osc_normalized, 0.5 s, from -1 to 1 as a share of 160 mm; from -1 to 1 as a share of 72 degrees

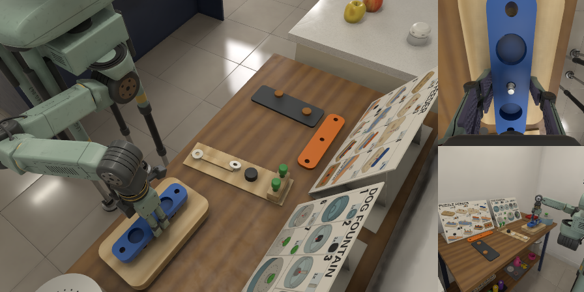R 598 -257 932, 0 0 -100, -100 2 0, 56. Base. Camera 993 -408 1689, -41 45 -80, 80 59 -8

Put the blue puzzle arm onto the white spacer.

[0.001, 0.001, -0.110, 0.000, 0.000, 0.000, -0.18, 0.000, 0.000, 0.000]
